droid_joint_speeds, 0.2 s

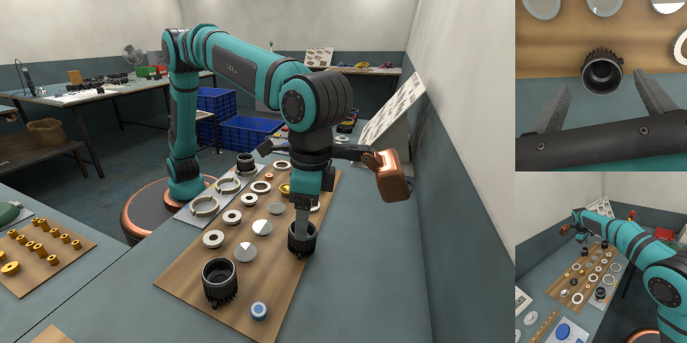R joints 48 24 77 0 80 -40, 618 -617 81, 0 0 -100, 14 99 0, 78. Camera 586 -986 391, -13 86 -49, 99 14 -2

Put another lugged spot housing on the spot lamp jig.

[0.00, 0.01, 0.04, 0.00, -0.04, 0.00, 0.29]
